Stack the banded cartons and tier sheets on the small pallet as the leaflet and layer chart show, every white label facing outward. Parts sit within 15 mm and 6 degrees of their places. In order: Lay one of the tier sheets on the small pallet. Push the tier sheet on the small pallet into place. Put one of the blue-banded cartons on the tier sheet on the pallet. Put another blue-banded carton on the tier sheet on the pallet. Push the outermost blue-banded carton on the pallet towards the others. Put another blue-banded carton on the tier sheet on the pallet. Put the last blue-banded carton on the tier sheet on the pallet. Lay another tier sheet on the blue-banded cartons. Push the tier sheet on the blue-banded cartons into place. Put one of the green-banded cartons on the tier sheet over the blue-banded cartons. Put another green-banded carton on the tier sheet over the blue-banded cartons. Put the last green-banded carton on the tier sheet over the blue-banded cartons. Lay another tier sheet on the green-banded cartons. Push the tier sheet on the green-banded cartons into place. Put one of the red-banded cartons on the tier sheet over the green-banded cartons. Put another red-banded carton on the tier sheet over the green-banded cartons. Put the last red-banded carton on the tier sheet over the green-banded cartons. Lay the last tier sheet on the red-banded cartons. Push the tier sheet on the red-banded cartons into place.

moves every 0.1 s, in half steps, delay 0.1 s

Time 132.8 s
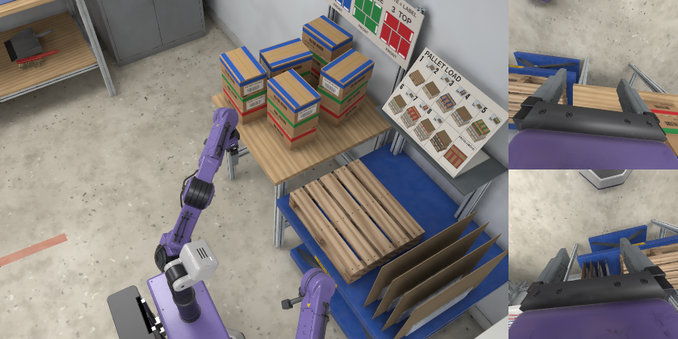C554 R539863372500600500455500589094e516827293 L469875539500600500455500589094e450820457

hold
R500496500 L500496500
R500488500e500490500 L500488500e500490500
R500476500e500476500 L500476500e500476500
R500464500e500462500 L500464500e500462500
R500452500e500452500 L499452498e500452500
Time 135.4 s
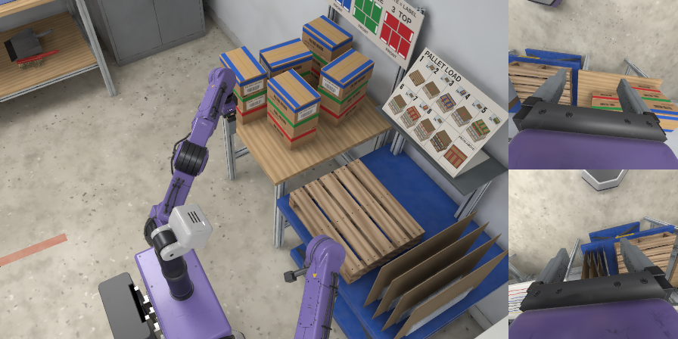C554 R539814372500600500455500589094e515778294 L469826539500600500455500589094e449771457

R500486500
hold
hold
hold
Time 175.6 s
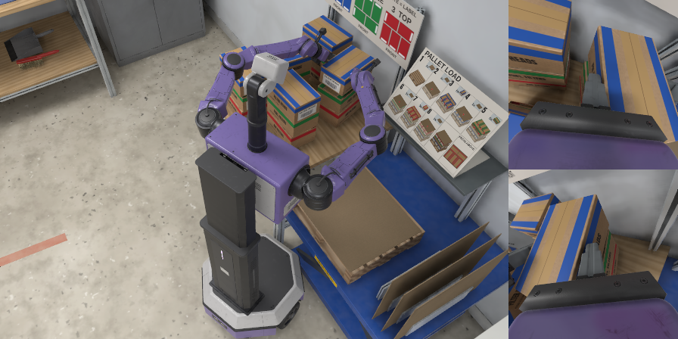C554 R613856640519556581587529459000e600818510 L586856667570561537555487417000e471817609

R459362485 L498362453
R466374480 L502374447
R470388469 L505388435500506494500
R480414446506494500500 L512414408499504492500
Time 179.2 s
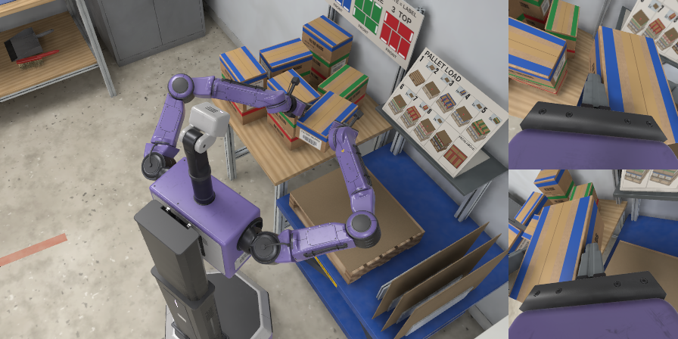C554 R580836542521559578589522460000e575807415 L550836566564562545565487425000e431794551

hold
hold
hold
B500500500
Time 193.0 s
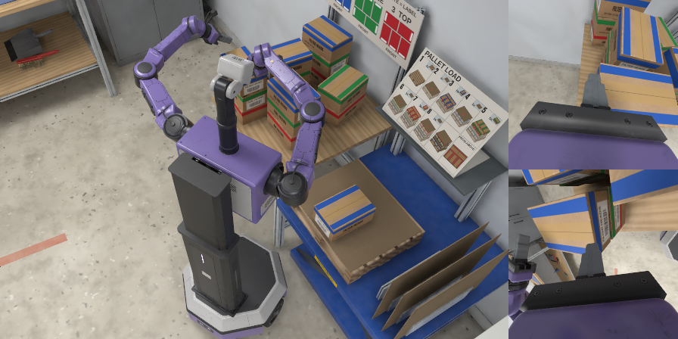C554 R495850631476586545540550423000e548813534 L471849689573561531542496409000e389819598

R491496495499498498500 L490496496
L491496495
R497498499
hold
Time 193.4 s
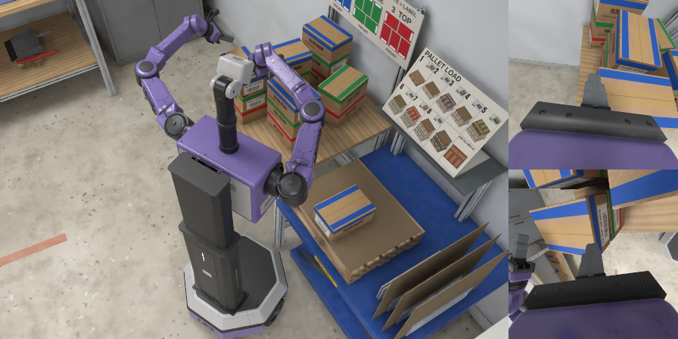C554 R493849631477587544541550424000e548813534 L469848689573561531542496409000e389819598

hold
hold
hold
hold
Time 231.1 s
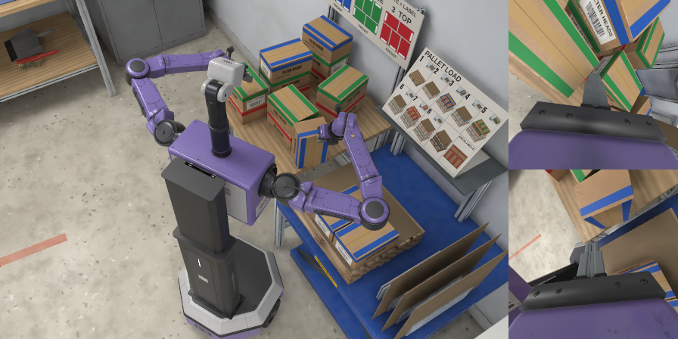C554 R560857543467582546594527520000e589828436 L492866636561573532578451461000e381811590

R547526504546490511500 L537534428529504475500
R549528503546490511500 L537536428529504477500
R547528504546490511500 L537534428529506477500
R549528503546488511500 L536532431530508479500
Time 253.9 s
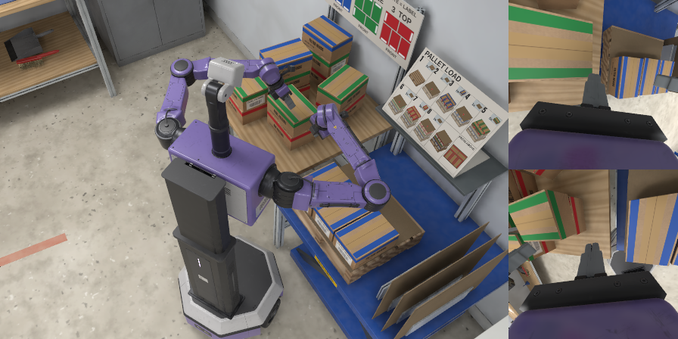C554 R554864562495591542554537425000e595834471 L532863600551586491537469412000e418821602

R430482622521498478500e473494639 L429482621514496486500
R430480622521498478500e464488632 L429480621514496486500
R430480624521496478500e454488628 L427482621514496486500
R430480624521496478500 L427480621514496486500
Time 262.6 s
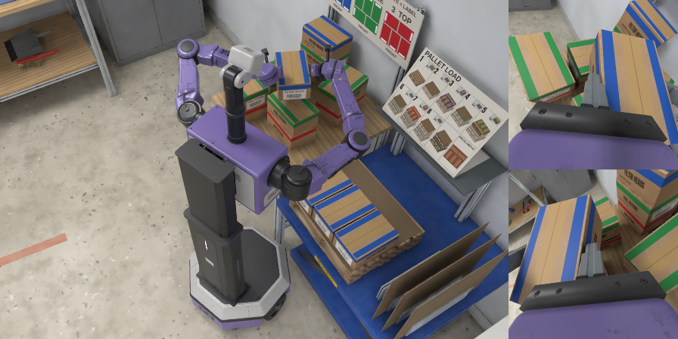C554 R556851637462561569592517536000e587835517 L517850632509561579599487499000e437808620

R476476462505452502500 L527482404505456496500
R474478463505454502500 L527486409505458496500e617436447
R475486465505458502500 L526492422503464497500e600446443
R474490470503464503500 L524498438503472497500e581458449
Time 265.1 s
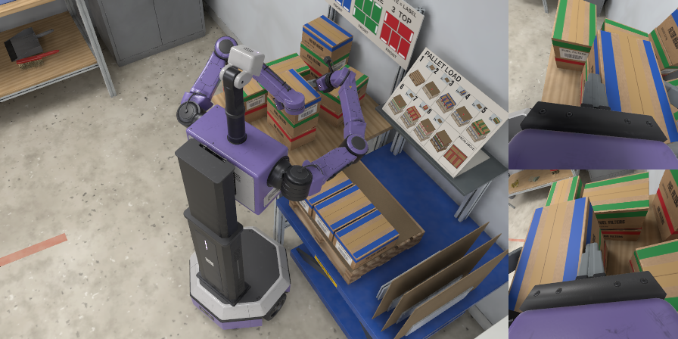C554 R554865630440561552573514568000e586842518 L521864609476560577591486539000e468800609

R481496491500494504500 L508508503
hold
hold
hold
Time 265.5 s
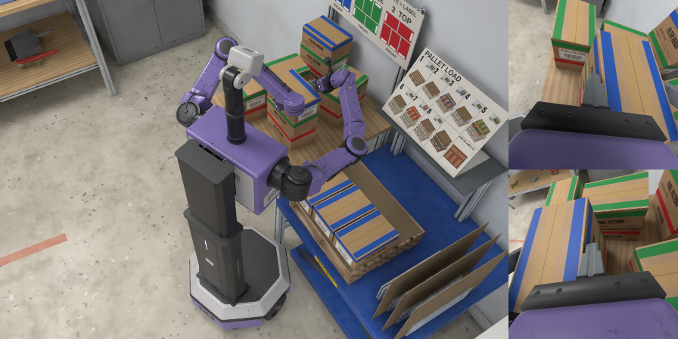C554 R554865630440561553573513567000e586842518 L521864609477559577591486538000e469800609

hold
R490496498 L503504501
R500494504 L499504498
R502486506 L497496497
R504476505 L495482498
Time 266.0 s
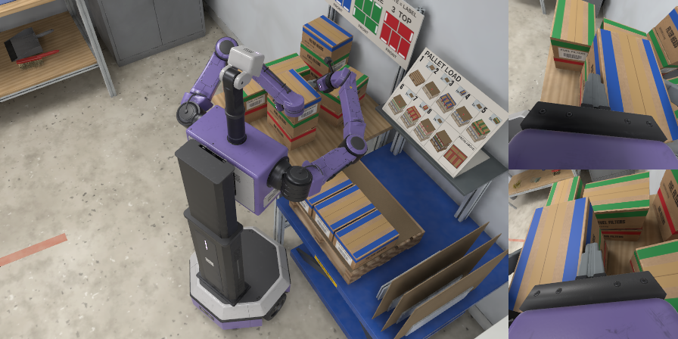C554 R554865631439560551571515569000e585842519 L521865609478559578592485537000e468800609

R504454505 L492456497
R505434502 L491434495
R510418498499504498500 L492420492497504499500
R511416489497508497500 L492418490495508498500
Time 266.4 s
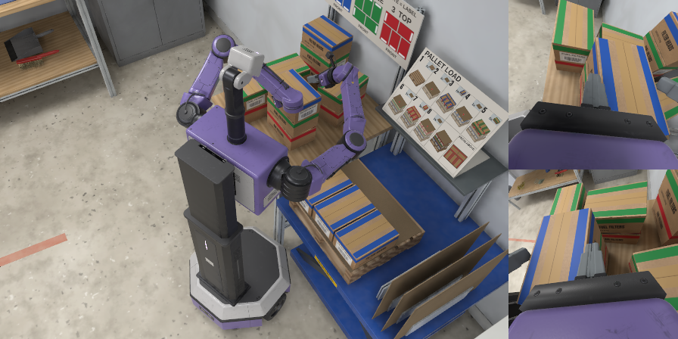C554 R555857631438560551571515569000e584839521 L520858608479559577592485537000e466797608

R514430472494518496500 L489432489494516496500
R515452457490526496500 L486450488491524495500
R519476442487534495500 L486474486489534494500
R521490431484538494500e549492425 L487488484484540494500
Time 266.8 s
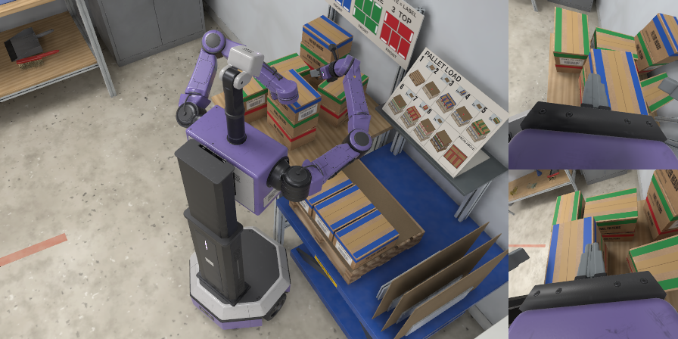C554 R558846625447564555580516558000e590832514 L518846606490564576595484526000e455791609

R520500424482542492500e546492422 L489498483482542494500
R520502422482544494500 L489502485482544494500
R517504421481544495500 L490502487481544495500
R516502420480544498500 L493502488481544497500
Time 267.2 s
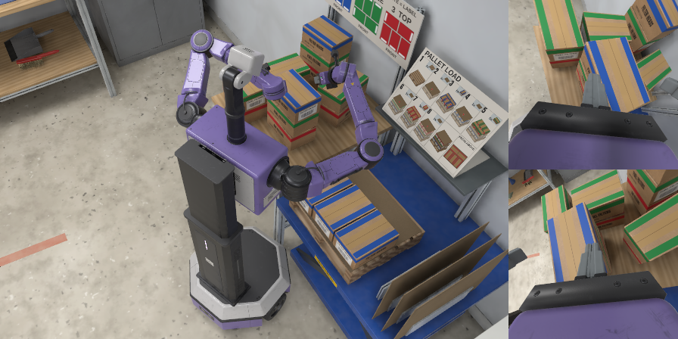C554 R561846613463571560592518535000e597831501 L516846604511571569598482503000e443798616

R514502418480544498500 L495502489481544497500
R511504417478544498500 L497504488480544500500
R508504416478544500500 L500504489480544500500
R506504415479544502500 L501502491481544501500
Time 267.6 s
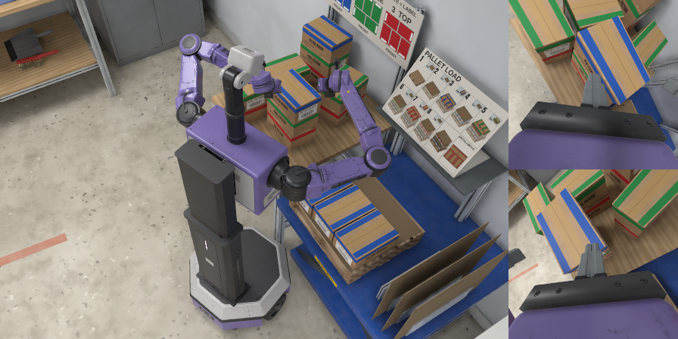C554 R563847599479578559598520509000e601827491 L516847602527578556596481480000e432806620

R506502415479544502500 L503502492481544501500
R503502414480544504500 L507502491482544503500
R500502416478544505500 L509502490481544506500
R497504415479544507500 L513502490481544506500
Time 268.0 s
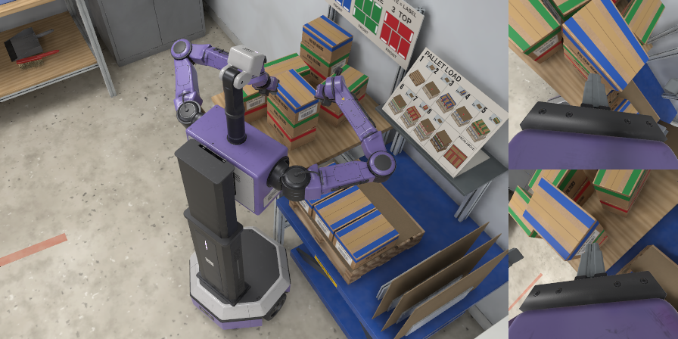C554 R563847585492584554596521482000e602823482 L516847600538584538589479458000e424813621

R495504415480544508500 L514502492482544508500
R493502416482542508500 L516502491483542507500
R492502423484540509500 L516502491484540509500
R491502432486534508500 L516502491486534508500
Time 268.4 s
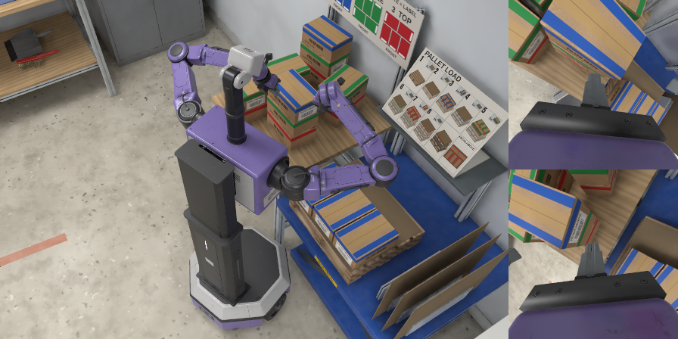C554 R562847571500589546587523457000e602820475 L519848599541589520577478440000e421816621

R492502449488526507500e500498485 L512502493490526506500
R494500466491518504500 L509500496493518505500
R497500482494510502500 L506500498
hold
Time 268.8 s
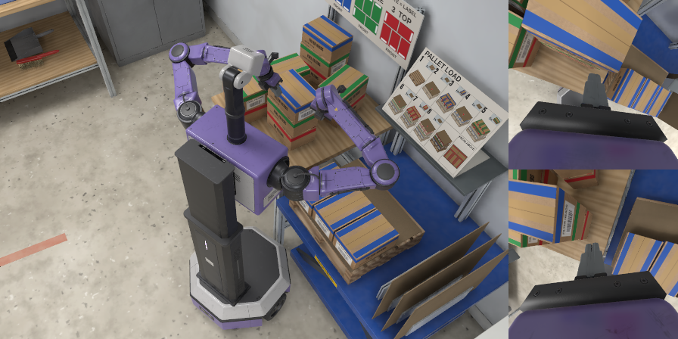C554 R561848564503591542580523445000e602820473 L521848598540591510570478432000e422817621

hold
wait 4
R499500503
hold
hold
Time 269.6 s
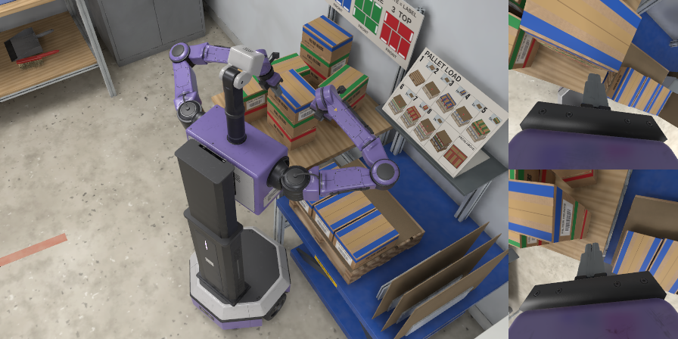C554 R561848564503591541580523444000e602820473 L521848598540591510569477432000e423817621

hold
hold
B500500496
B500500485
B500500469
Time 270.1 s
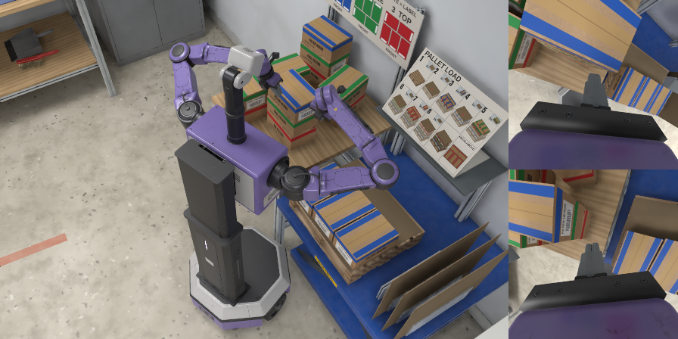C554 R561848564503591541580523444000e602820471 L521848598540591510569477431000e424817622

L503500497500502500500 B500500452
R503498497 B500500439
B500500430
R501498497 B499500426
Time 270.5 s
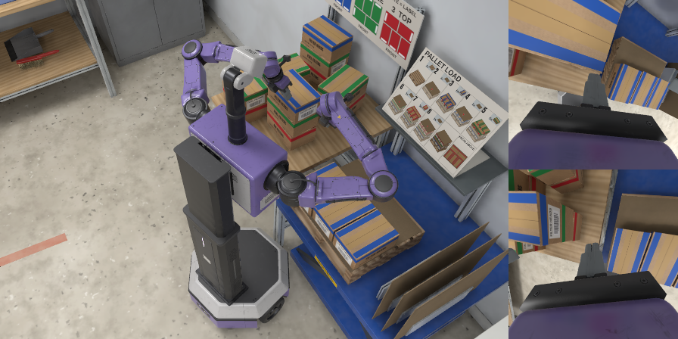C554 R570848551509591540571523433000e596820451 L535848589541591504558477422000e445817628

R499500498 B499500427
R499500498500502500500 B499500432
B499500441
B499500454
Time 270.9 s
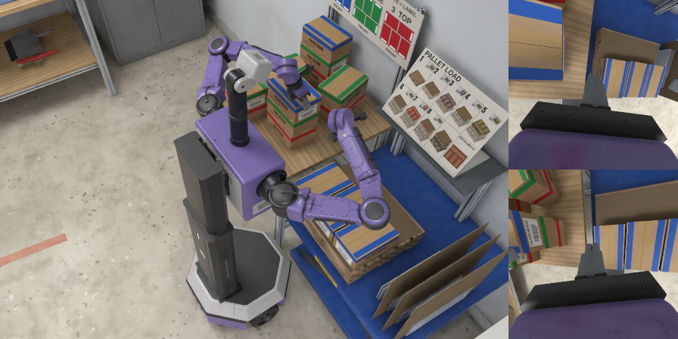C554 R578848530517591538556523420000e585820428 L552848575541591496541477412000e470817631

R499500503 B499500469
hold
R498500505500498500500 L497500503
hold
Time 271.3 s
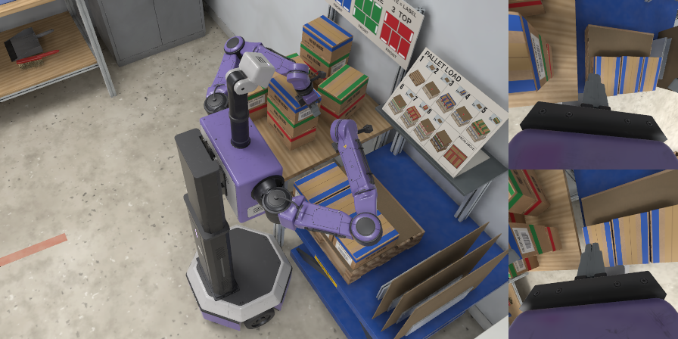C554 R580848522520591536549523416000e581820422 L557848568540591493534478409000e478817631

hold
hold
hold
R496500510 L496500510
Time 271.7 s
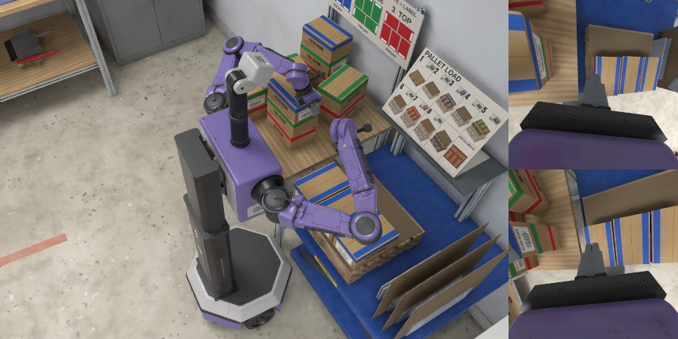C554 R580848522519591537550523417000e581820422 L557848569540591493535477409000e477817631

R490500524 L487500525501498497500
R481502549500498500500 L474502552502498495500
R472502572500496500500 L461502577505496491500
R462502596500494500500 L448502604506494489500
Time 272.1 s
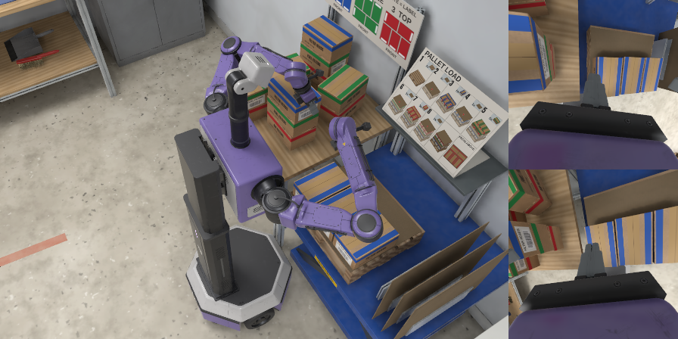C554 R579848527519591537551523417000e583819429 L555848574542591494535477409000e469819633

R456502612500494500500 L440502620506494489500
R453502621500494500500 L436502628507494486500
R452504624500494500500 L435504631508494488500
R452502624502494499500 L435504631508492488500
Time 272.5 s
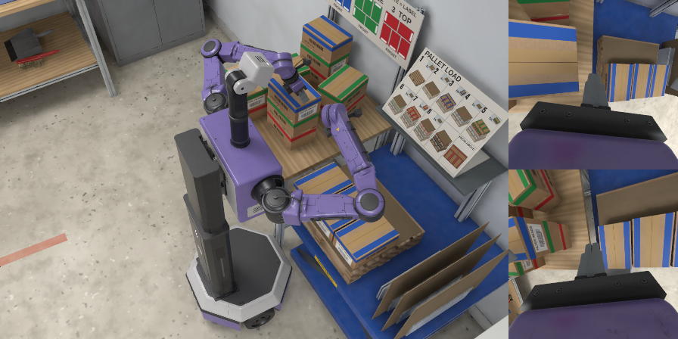C554 R572848545518591537553522418000e586815449 L545848594549587498536478409000e444825632

R452502624502492499500 L433504630508492488500
R452502624502492499500 L433502630508492488500
R453502626502492499500 L433502630510494487500
R453502626502494499500 L434502632510494487500e411524442
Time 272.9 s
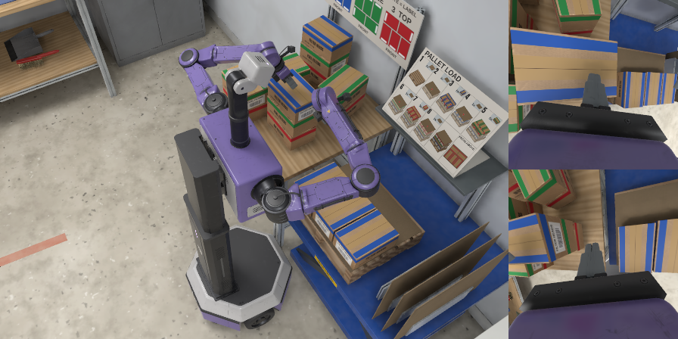C554 R564849566516591537557522421000e582813470 L534849615555583504538479410000e423831624

R454504623502494499500 L435504629510494487500e424520443
R457502615502494499500e447506607 L438504621508492488500e437514448
R462502602502494499500 L445502607507494491500
R470502578 L458502580506494493500
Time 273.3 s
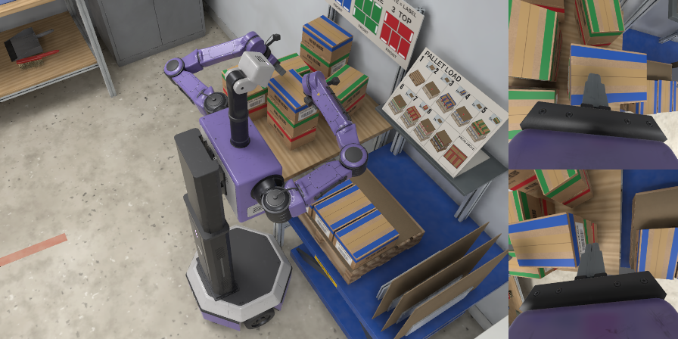C554 R556849586515592537559522423000e574813489 L524850637561579510540480410000e412834615

R481500553 L473500555504496494500
R490500528 L486500528503498497500
R498498512
hold
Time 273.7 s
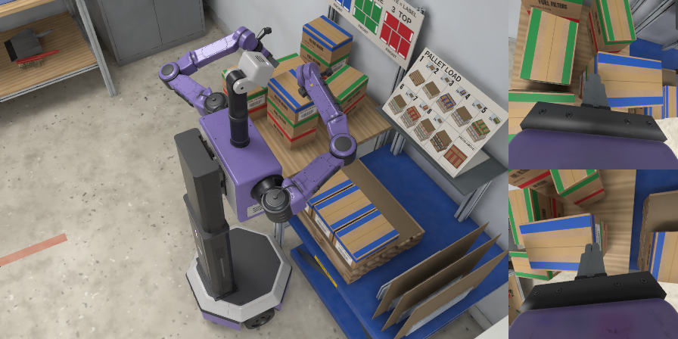C554 R553850595515591538560522423000e570813495 L519850646563576512541481411000e409835613

L500500500
hold
hold
hold
hold
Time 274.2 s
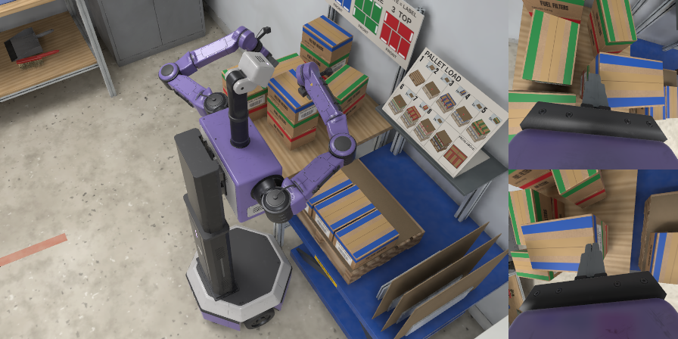C554 R553850595515591538560522424000e570814495 L519850646563577513541481411000e409835613

R501500497 L502498499
hold
L502498499
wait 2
R503510497 L505510496
R507522495 L508522494500502500500
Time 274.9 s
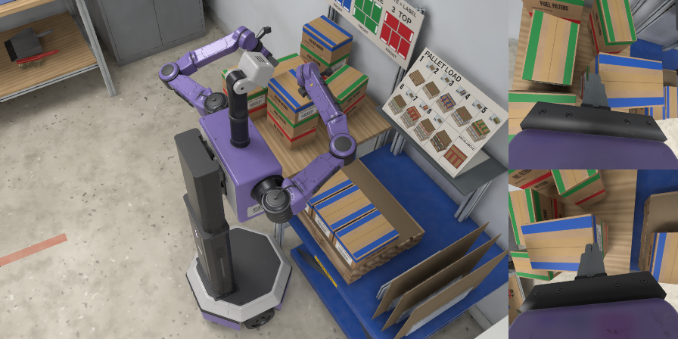C554 R553850595515591538560522424000e570814495 L519850646563577513541481411000e410835613

R510546492500502500500 L514546492
R511564491 L517566493
R507576495 L516576491500502500500
R501572502 L511570491
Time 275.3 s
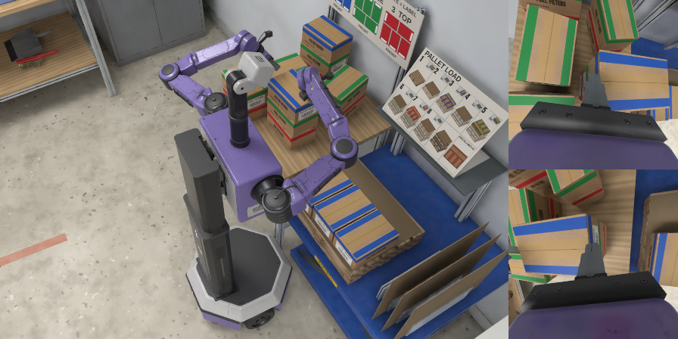C554 R555857594515591538560522423000e572819493 L521857645563577512540481410000e409836613

R496552506 L507552491
R494532507 L504532490
R492512512 L506514484
R489504515 L511504480
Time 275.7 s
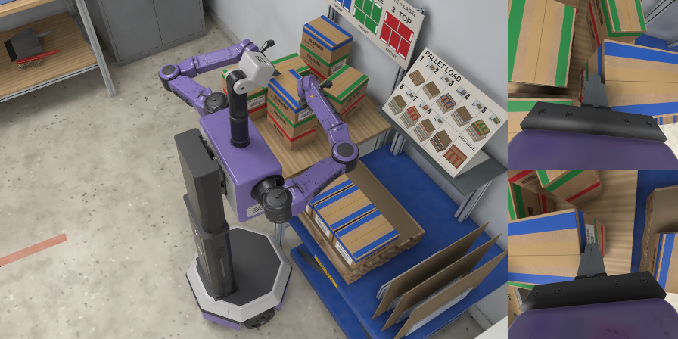C554 R554866595515591538560522423000e572822494 L523866644563577512539481410000e409836612

hold
L510502483
hold
L510502483
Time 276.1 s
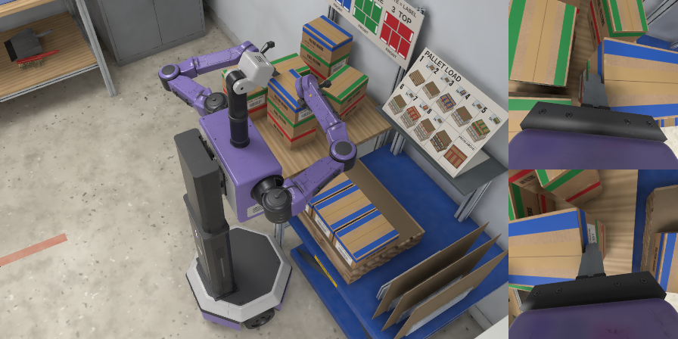C554 R554866596516591537559521422000e571822496 L523866643563577514541483411000e409836612

hold
hold
R493494509 L510494483
R493484509 L510486483
R493466509 L510468483
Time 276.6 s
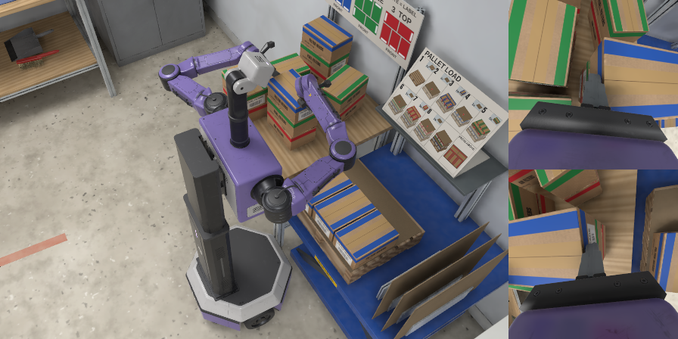C554 R554866596516592536559520422000e571821496 L523866643562577514542483411000e409836612

R492444508505498502500 L510446483
R487420505 L508422482e514488514
R486406504 L505408481
R486400504 L505402481
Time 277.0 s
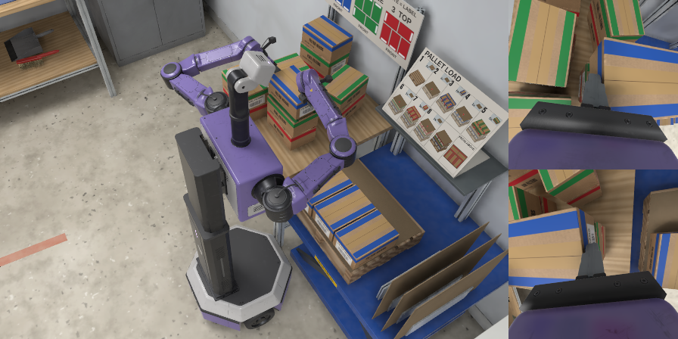C554 R555857596516592536559520422000e570816496 L523857643561578514542483411000e411835614

R489402505 L508404482
R494410500 L514412477
R501424491 L522424469
R513446475 L532448452
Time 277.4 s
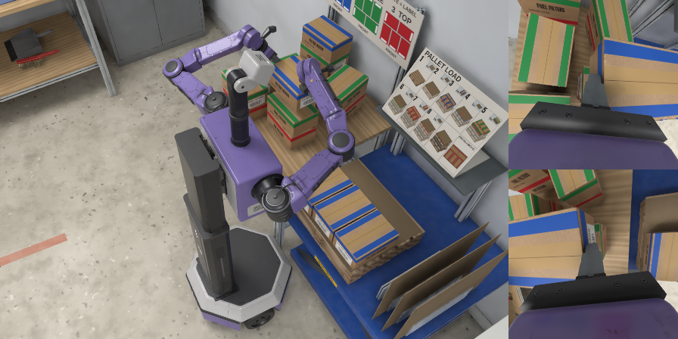C554 R555844595517592536559520422000e568809495 L524844643561578514542483411000e415833618

R526468459 L545470436
R540494444 L558494422
R548508434506498504500 L568508413
R553518430 L572518407
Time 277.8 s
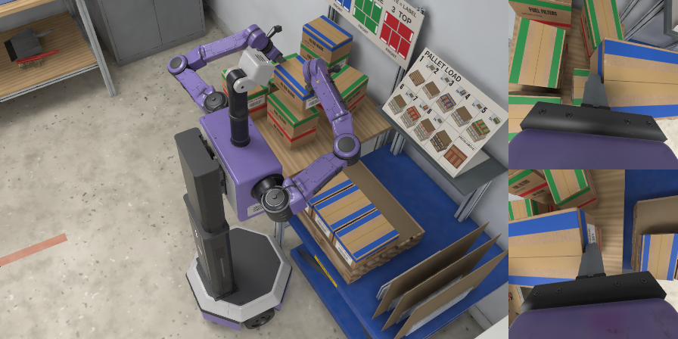C554 R562843587517592536559520422000e574809487 L532843634561578514542483411000e420831622

R552518428 L571520405498508494500
R552520428 L568520404
R551518429505498502500 L569518406
R551518429 L569518406
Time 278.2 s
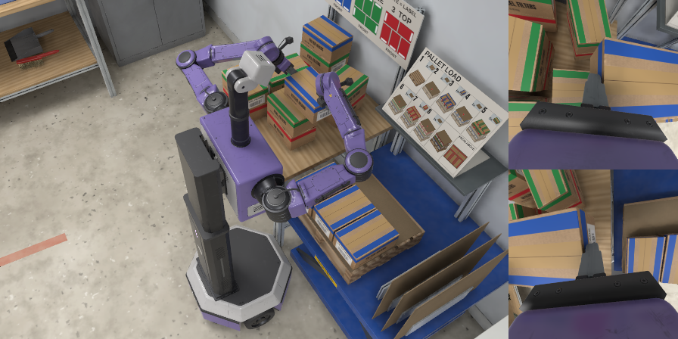C554 R573848574517592536558520421000e582813473 L543848622561578513541483411000e429829627

R552518428 L569518406
R552520428e523536419 L569520406e582488531
R553520430506498504500 L569520406e591494527
R551520431 L570520408e596496523
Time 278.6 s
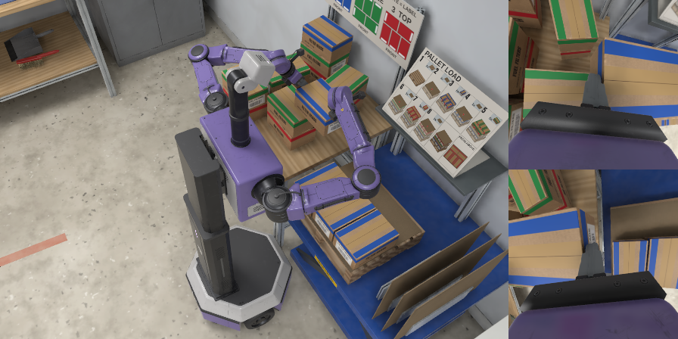C554 R584853561517592536558520421000e586818459 L553853609561578513541483410000e443826632

R551518431 L570518408e600492517
R551518431505498502500 L570516408497508493500
R551518431 L567516407
R551516431 L567516407
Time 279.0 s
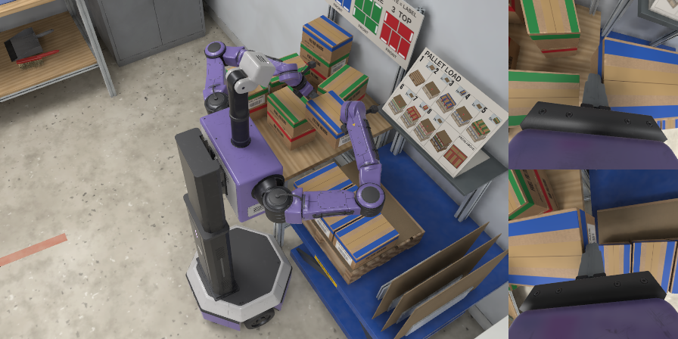C554 R594858548517592536557520421000e587822446 L564859597561578512540483410000e460825634

R551516431 L568516409
R551518431505498502500 L570518408
R552518433 L570516408500506494500
R552518433 L567516407
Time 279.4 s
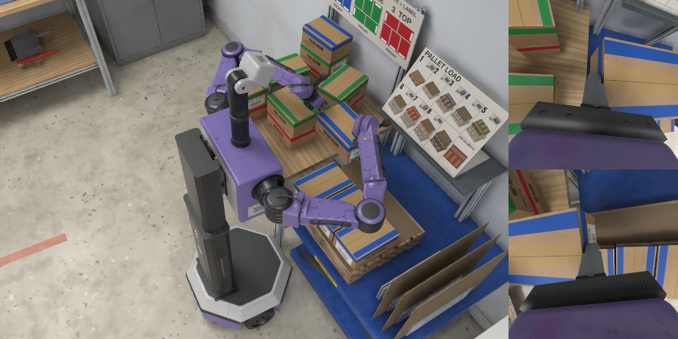C554 R605863535517592536557520420000e585826433 L575864584561578512540483410000e478824632

R552518433 L567514407
R550518434505498502500 L567516407
R550518434 L568516409497508493500e593514457
R550518434 L570514408e590518452
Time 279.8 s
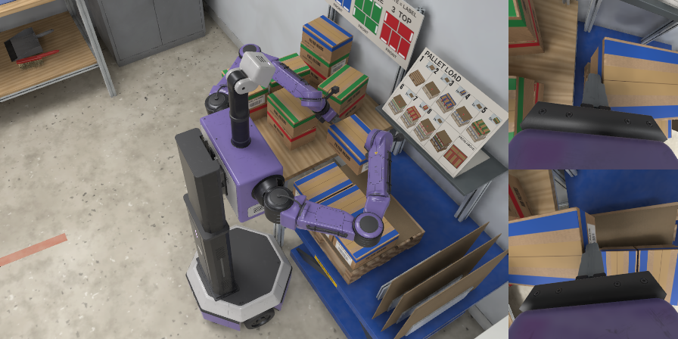C554 R616869523517592536557520420000e582828423 L586869572561579513540484410000e494824625

R551518435505498502500 L570514408e586518447
R551516435 L567514407e584520441
R551518435 L567514407e580518436
R549516436505498502500 L567514407
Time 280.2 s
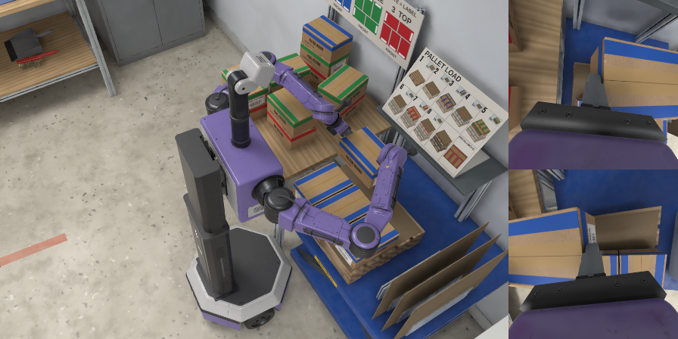C554 R626874510517592536556520420000e578830416 L597875559561579512539484410000e508827616

R549516436 L567512407
R550516438 L567512407
R550516438 L567512407497508493500
R550516438507498501500 L567512407
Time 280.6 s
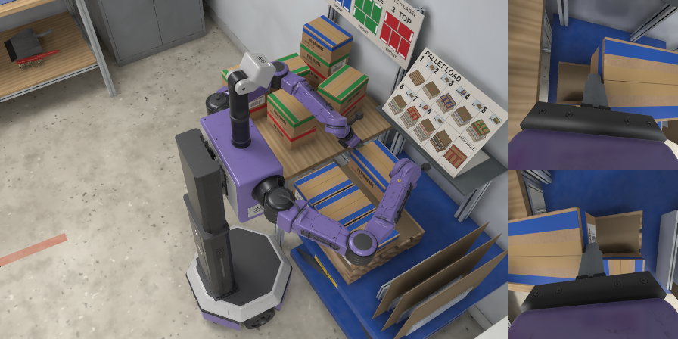C554 R637879497517592535556520420000e576832411 L608880547561579512539484409000e520830604

R550516438 L567512407
R550516438 L567512405
R549516441 L565512406
R545514447 L561508412
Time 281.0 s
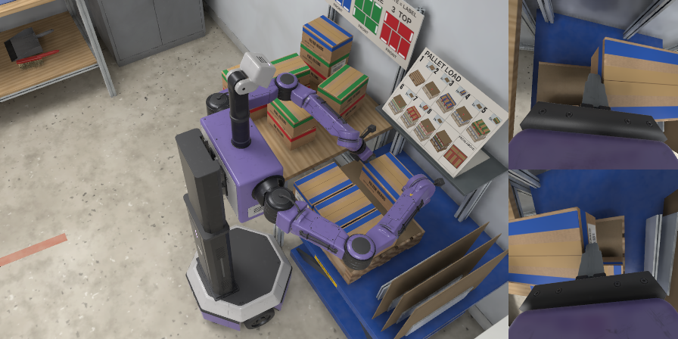C554 R646884486518592536555521419000e574833409 L618884536561579512539484409000e526832593

R538510456 L553506419
R527502471505498502500 L540500436
R514496486 L527494450
R499490503
